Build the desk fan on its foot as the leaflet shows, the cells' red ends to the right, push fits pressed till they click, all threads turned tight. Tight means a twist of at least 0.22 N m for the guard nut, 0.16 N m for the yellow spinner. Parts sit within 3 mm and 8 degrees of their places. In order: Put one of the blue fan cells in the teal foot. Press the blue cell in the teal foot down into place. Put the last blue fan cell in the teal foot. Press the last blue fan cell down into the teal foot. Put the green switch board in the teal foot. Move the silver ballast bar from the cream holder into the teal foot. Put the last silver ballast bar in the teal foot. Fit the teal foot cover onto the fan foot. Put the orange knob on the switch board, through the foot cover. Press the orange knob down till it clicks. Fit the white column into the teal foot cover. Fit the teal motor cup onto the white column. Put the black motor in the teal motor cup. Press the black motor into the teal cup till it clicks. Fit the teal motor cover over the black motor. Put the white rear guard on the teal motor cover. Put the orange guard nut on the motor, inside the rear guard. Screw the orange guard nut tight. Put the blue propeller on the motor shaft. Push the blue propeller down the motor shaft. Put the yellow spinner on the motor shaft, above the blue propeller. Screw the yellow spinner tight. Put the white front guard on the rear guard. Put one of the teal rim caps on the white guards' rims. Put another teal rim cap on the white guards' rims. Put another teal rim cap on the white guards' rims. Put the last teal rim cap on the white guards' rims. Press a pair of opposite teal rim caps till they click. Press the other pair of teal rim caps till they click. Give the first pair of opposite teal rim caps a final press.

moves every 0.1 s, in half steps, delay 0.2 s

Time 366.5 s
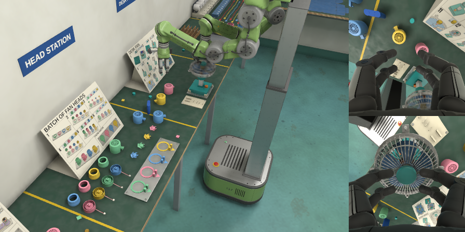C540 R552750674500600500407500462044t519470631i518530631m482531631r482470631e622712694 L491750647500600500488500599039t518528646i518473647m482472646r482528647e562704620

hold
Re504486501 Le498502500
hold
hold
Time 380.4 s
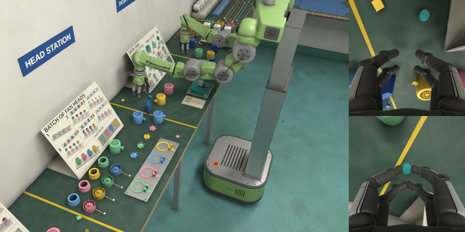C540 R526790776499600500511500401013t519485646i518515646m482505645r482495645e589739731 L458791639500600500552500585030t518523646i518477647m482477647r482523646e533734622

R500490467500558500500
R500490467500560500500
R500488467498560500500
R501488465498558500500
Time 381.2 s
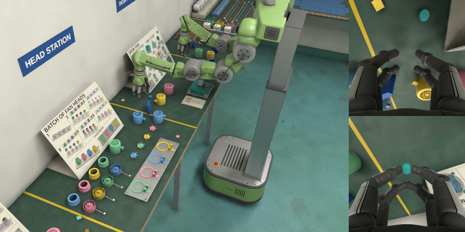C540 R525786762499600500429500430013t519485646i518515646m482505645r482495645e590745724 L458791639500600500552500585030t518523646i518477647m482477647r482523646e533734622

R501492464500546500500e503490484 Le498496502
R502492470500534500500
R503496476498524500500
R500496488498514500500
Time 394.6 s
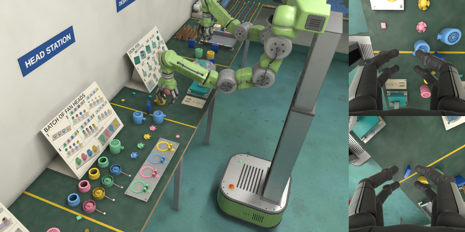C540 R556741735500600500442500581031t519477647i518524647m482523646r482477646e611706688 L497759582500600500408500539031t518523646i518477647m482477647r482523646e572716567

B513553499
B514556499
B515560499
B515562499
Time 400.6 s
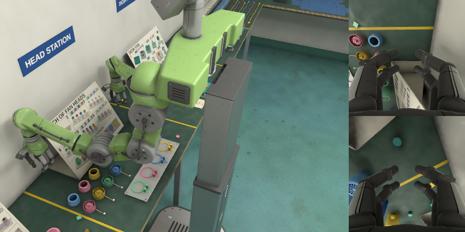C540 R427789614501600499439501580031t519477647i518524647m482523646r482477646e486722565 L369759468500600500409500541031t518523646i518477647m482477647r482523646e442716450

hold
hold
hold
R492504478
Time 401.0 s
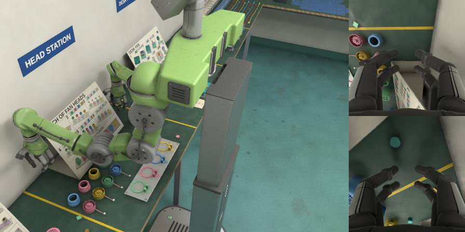C540 R427793614500600500439500579031t519477647i518524647m482523646r482477646e486723564 L369759468500600500409500541031t518523646i518477647m482477647r482523646e442716450

R482510460
R477512453500498500500
R477512453
R486518467
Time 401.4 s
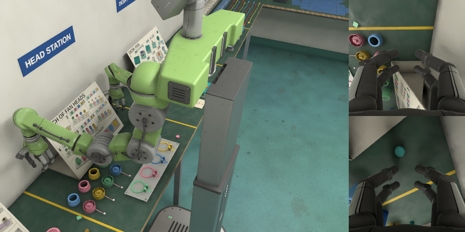C540 R424795609500600500439500579031t519477647i518524647m482523646r482477646e486724562 L369759468500600500409500541031t518523646i518477647m482477647r482523646e442716450

R495522485
R499516494500500502500
hold
hold
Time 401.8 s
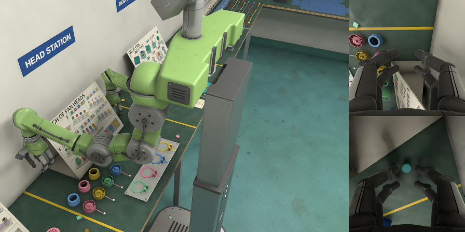C540 R421799603500600500439500579031t519477647i518524647m482523646r482477646e484725559 L369759467500600500409500541031t518523646i518477647m482477647r482523646e442716450

Rt500503500i500497500m500498500r500502500
Rt500505500i500495500m500495500r500505500
Rt500505500
Rt500505500i500495500m500495500r500505500
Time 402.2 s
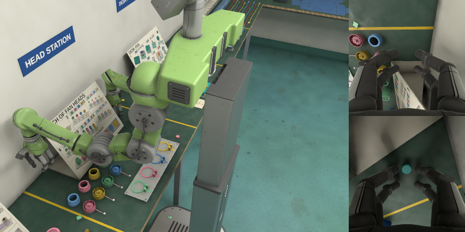C540 R421800603500600500439500579028t519478647i518523647m482522646r482477646e485725559 L369759468500600500409500541031t518523646i518477647m482477647r482523646e442716450

Rt500505500i500495500m500495500r500505500
Rt500505500i500495500m500495500r500505500
Rt500501500i500499500m500495500r500505500
Ri500500499m500495500r500505500
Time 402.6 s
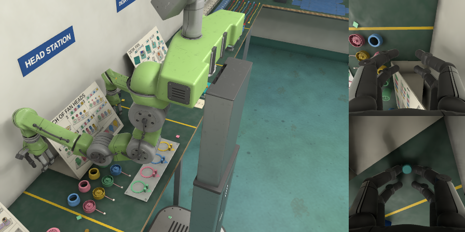C540 R421800603500600500439500579018t519484647i518518647m482517646r482483646e485725559 L369759468500600500409500541031t518523646i518477647m482477647r482523646e442716450

Rm500495500r500505500
Rm500495500r500505500
Rm500495500r500505500
Ri500500501m500495500r500505500
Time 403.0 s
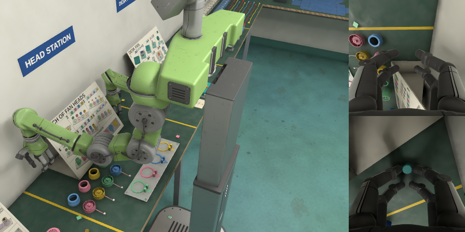C540 R421800603500600500439500579018t519484647i518518646m482511647r482489647e485725559 L369759468500600500409500541031t518523646i518477647m482477647r482523646e442716450

Rm500495500r500505500
Rt500509497i500488496m500489495r500511495
Rt500518492i500476489m500479487r500521487
Rt500523488i500468483m500471480r500529480
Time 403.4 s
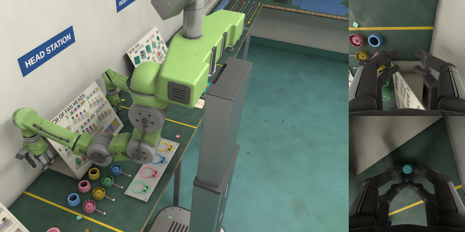C540 R421800603500600500439500579019t519484647i518519647m482507647r482493647e485725559 L369759468500600500409500541031t518523646i518477647m482477647r482523646e442716450

hold
Rt500522489m500471482r500528482
Rt500518492i500477489m500475485r500525485
Ri500477489
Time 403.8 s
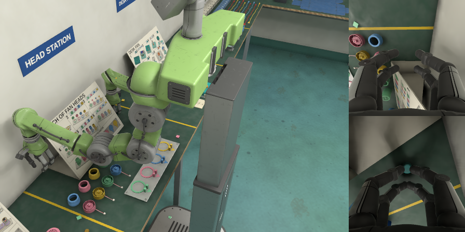C540 R421799603499600500439499579005t519491644i518512644m482505645r482495645e485725559 L369759467500600500409500541031t518523646i518477647m482477647r482523646e442716450

Rt500516492i500476487m500473483r500527483
Ri500475487
Rt500509496i500483492m500483490r500517490
Rt500495500i500498499m500503498r500497498
Rt500486502i500510502m500517501r500483501
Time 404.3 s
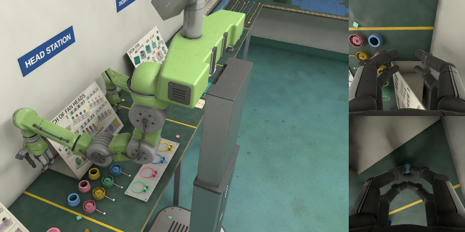C540 R421799603499600500439500579004t519492644i518512645m482505645r482495645e485725560 L369759467500600500409500541031t518523646i518477647m482477647r482523646e442716450

Rt500484503i500512502m500518502r500482502
Rt500484503i500514502m500515502
Rt500494501i500508501
Rt500499500i500502500
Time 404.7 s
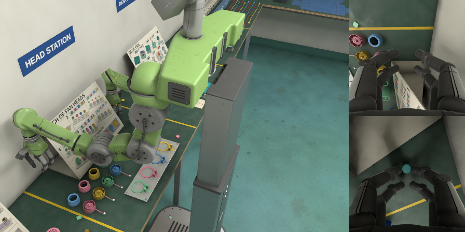C540 R421800603500600500439500579022t519481646i518518646m482516646r482483646e485725559 L369759467500600500409500541031t518523646i518477647m482477647r482523646e442716450

Rt500502500i500499500
Rt500502500
hold
hold
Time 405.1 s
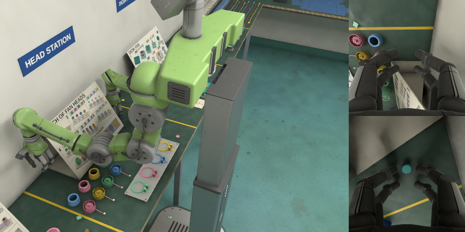C540 R421800603500600500439500579034t519475647i518525647m482523647r482477647e485725559 L369759468500600500409500541031t518523646i518477647m482477647r482523646e442716450

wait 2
R502482498
R502464498
R502450498
R502442498
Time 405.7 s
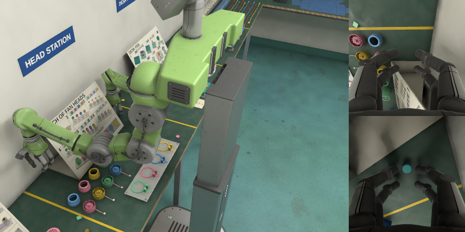C540 R421799603500600500439500579032t519476647i518524647m482524647r482477647e485725559 L369759468500600500409500541031t518523646i518477647m482477647r482523646e442716450

R502432498
R502420500
R502408500
R502398500
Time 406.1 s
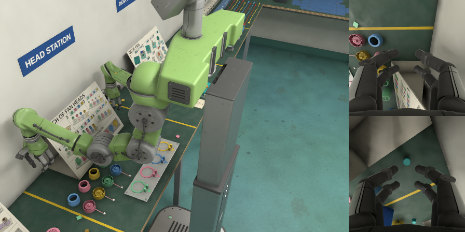C540 R421786602499600500439499579032t519476647i518524647m482524647r482476647e486725559 L369759468500600500409500541031t518523646i518477647m482477647r482523646e442716450

R502396498
R502392498
R502392500
R502394500
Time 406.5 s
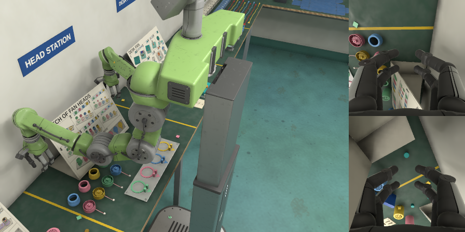C540 R421765603499600500439499579032t519476647i518524647m482524647r482476647e484720560 L369759468500600500409500541031t518523646i518477647m482477647r482523646e442716450

R502394502
R505396505
R512416521
R520440535
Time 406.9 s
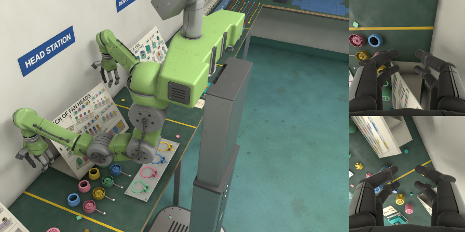C540 R421741603499600500439499579032t519476647i518524647m482524647r482476647e481707562 L369759468500600500409500541031t518523646i518477647m482477647r482523646e442716450

R520486541e507462518 Le498502502
R517532536
R509570524
R504594509
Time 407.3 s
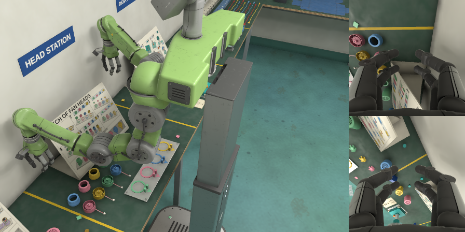C540 R425730609500600500438500579032t519476647i518524647m482524647r482476647e482693565 L369759467500600500409500541031t518523646i518477647m482477647r482523646e442717450

R504602503
R504602501
R502602498
R502602498
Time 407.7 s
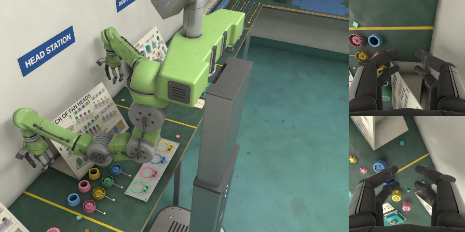C540 R426748613500600499439500579032t519476647i518524647m482524647r482476647e484705566 L369759468500600500409500541031t518523646i518477647m482477647r482523646e442717450

R502602498
R502602498
R502592500
R502578498
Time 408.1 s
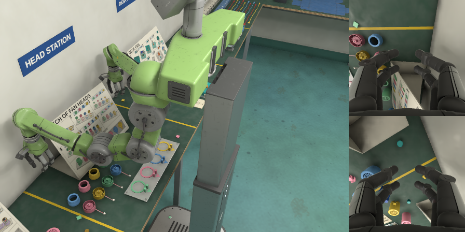C540 R426772613500600499439501579032t519476647i518524647m482524647r482476647e485716565 L369759468500600500409500541031t518523646i518477647m482477647r482523646e442717450

R502562498
R502546498
R502524500
R502506498
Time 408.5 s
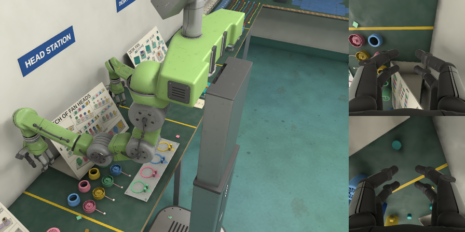C540 R426790613500600499439501579032t519476647i518524647m482524647r482476647e485720565 L369759468500600500409500541031t518523646i518477647m482477647r482523646e442717450

hold
hold
R494504478
R486512460
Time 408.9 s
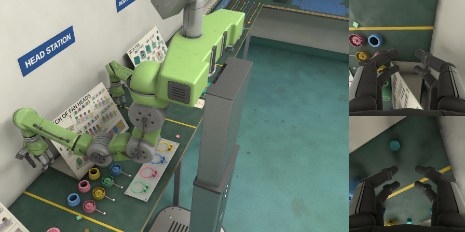C540 R426793613500600500439500579032t519476647i518524647m482524647r482476647e485720565 L369759468500600500409500541031t518523646i518477647m482477647r482523646e442717450

R483514452
R482514456
R488520469
R497522485500500500500
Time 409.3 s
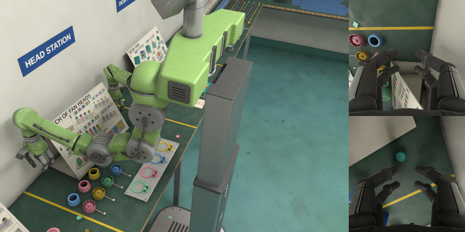C540 R423795607500600500439500579032t519476647i518524647m482524647r482476647e485722561 L369759468500600500409500541031t518523646i518477647m482477647r482523646e442717450

R501512496
R502504498
hold
Rt500503500i500497500m500497500r500503500
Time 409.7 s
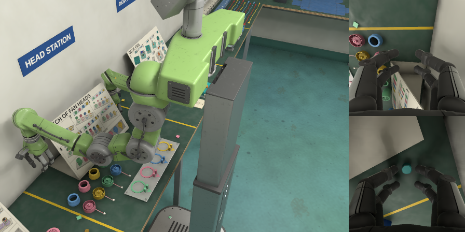C540 R421800602500600500439500579032t519476647i518524647m482524647r482476647e484722560 L369759467500600500409500541031t518523646i518477647m482477647r482523646e442717450

Rt500506500i500495500m500495500r500506500
hold
R502498500t500506500i500495500m500495500r500506500
Rt500506500i500495500m500495500r500506500
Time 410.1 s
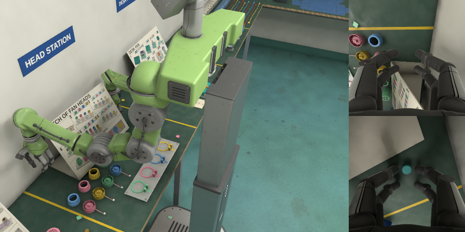C540 R421800602500600500439500579027t519479647i518522647m482521647r482479647e484723559 L369759468500600500409500541031t518523646i518477647m482477647r482523646e442717450

Rt500506500i500495500m500495500r500506500
Rt500501500i500499500m500495500r500506500
Ri500500499m500495500r500506499
Ri500500499m500495500r500506499
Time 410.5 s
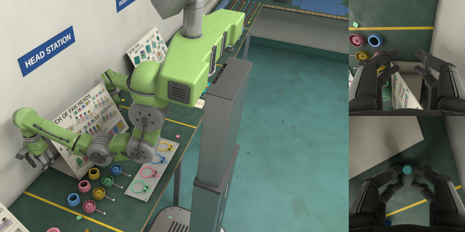C540 R421800603500600500439500579017t519485647i518518647m482516647r482486647e484722560 L369759468500600500409500541031t518523646i518477647m482477647r482523646e442717450

Rm500495500r500505500
Rm500495500r500505500
Rm500495500
Rt500503499i500499500m500499499r500501499
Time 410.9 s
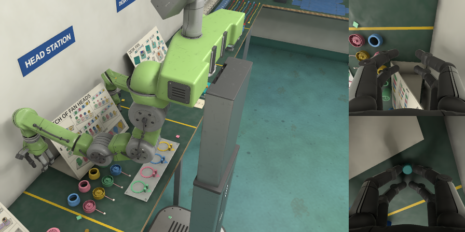C540 R421800603500600500439500579018t519485647i518519647m482510647r482492646e484722560 L369759468500600500409500541031t518523646i518477647m482477647r482523646e442717450

Rt500511496i500487496m500488494r500512494
Rt500519491i500475489m500477486r500524486
Rt500522488i500467483m500470481r500530480
Rt500521489m500471482r500529481
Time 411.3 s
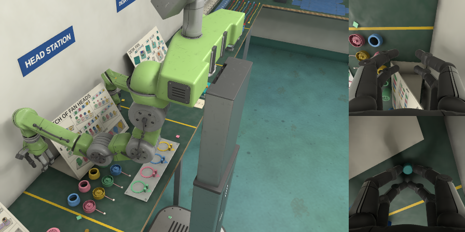C540 R421800603500600500439500579017t519486647i518519647m482508647r482494647e484722560 L369759468500600500409500541031t518523646i518477647m482477647r482523646e442717450

hold
Ri500472486
Rt500516492
hold
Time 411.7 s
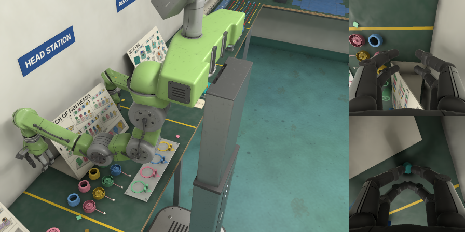C540 R421799603499600500439499579008t519491644i518515646m482506645r482496645e484722560 L369759467500600500409500541031t518523646i518477647m482477647r482523646e442717450

Rt500510496i500476489m500478488r500522488
Rt500504499i500491497m500492497r500508497
Rt500499500i500501500m500501500r500499500
Ri500502500m500501500
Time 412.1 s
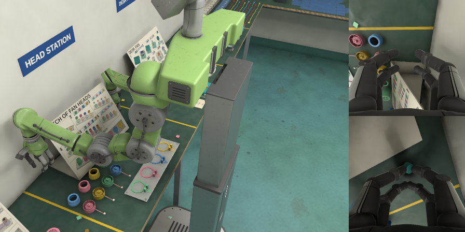C540 R421799603499600500439499579007t519493644i518516646m482506645r482496645e484722560 L369759467500600500409500541031t518523646i518477647m482477647r482523646e442717450

Rt500498499i500502500m500501499r500499499
Rt500497500i500502500m500502499r500498499
Rt500492502i500506501m500507500r500493500
Rt500485503i500512501m500514501r500484501
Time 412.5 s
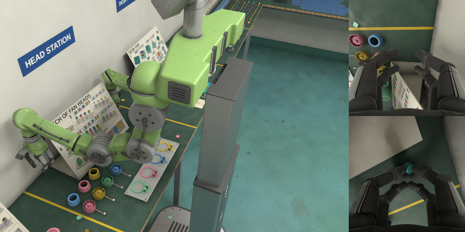C540 R421799603499600500439499579010t519491643i518518646m482509646r482494646e484722560 L369759467500600500409500541031t518523646i518477647m482477647r482523646e442717450

Rt500483503i500512501r500485501
Rt500492502i500506500
Rt500499501i500499500m500504500
Ri500495500m500502500r500498500
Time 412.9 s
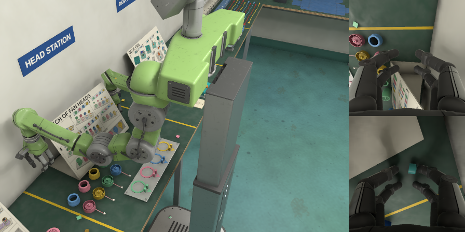C540 R421800603500600500439500579034t519478646i518528647m482519646r482482646e484723560 L369759468500600500409500541031t518523646i518477647m482477647r482523646e442717450

Ri500494500
hold
hold
hold
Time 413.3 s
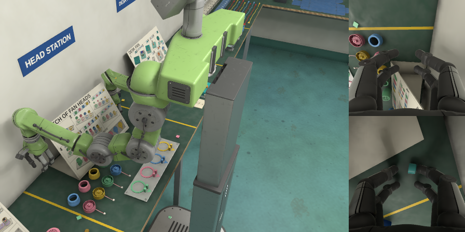C540 R421800603500600500439500579032t519477647i518525647m482523646r482477646e484722560 L369759467500600500409500541031t518523646i518477647m482477647r482523646e442717450

hold
hold
R500498502
R497498505
R494498507
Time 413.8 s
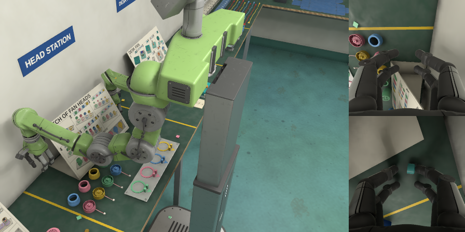C540 R421800603500600500439500579031t519477647i518524647m482523646r482477646e484722560 L369759468500600500409500541031t518523646i518477647m482477647r482523646e442717450

R494498507
hold
hold
Rt500503500i500497500m500498500r500502500
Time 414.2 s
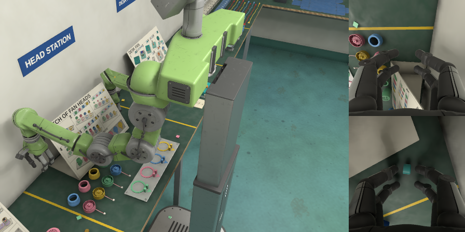C540 R420800604500600500439500579031t519477647i518524647m482523646r482477646e482721561 L369759468500600500409500541031t518523646i518477647m482477647r482523646e442717450

Rt500505500i500495500m500496500r500504500
Rt500505500i500495500m500496500
Rt500505500i500495500m500496500r500504500
Rt500505500i500495500m500496500r500504500
Rt500505500i500495500m500496500r500504500
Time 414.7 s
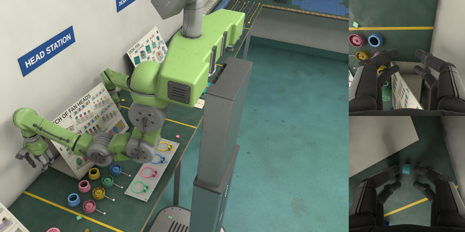C540 R420800604500600500439500579023t519481647i518520647m482520646r482480646e482721561 L369759467500600500409500541031t518523646i518477647m482477647r482523646e442717450

Rt500505500i500495500m500496500r500504500
Rt500505500i500495500m500496500r500504500
Rt499500500i500499500m500495500r500504500
Rr500504500
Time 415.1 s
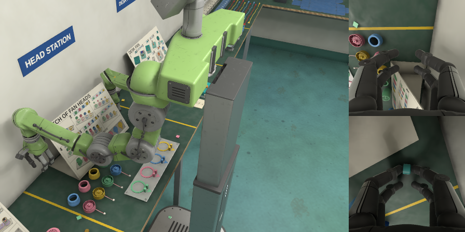C540 R420800604500600500439500579012t519487647i518515647m482516646r482484646e482721561 L369759468500600500409500541031t518523646i518477647m482477647r482523646e442717450

Rt500499499i500500499m500495500r500504500
Rm500495500r500504500
Rm500495500r500504500
Rm500495500r500504500
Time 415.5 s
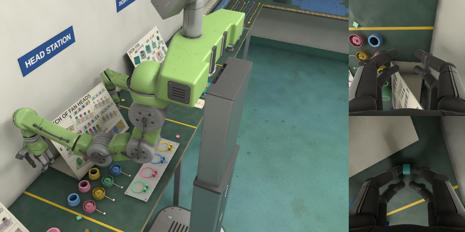C540 R420800604500600500439500579013t518486647i518515647m482511646r482489646e482721561 L369759468500600500409500541031t518523646i518477647m482477647r482523646e442717450

Rm500496500r500505500
Rt500502500i500496499m500497499r500503499
Rt500507497i500489496m500491495r500509495
Rt500511496i500483493m500485492r500515492
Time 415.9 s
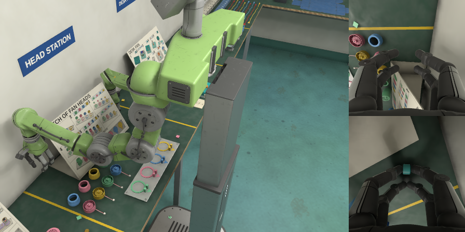C540 R420800604500600500439500579013t519486646i518515647m482506647r482492647e482721561 L369759468500600500409500541031t518523646i518477647m482477647r482523646e442717450

Rt500512495i500483493m500484492r500515492
hold
hold
R507490507t500510496
